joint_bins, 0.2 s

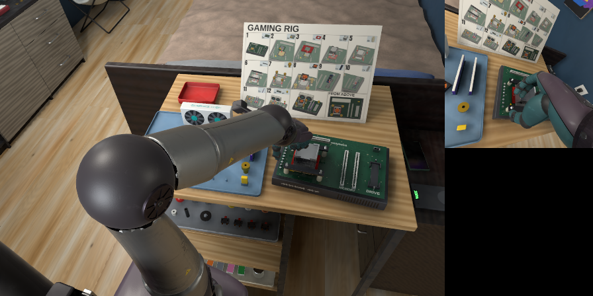R joints -30 -3 -48 120 4 23 2, 464 -103 137, 6 10 -99, 93 -36 1, 35, tips 15 22 124, 24 72 125, 6 72 125, -10 40 66, -22 39 60. Torso joints 561. Base. Camera -109 -193 774, 62 28 -73, 33 -94 -8

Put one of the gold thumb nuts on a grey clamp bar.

130 130 156 132 59 134 225 93 128 128 128 128 128 128 128 128 128 128 128 128 128 128 128 128 128 128 128
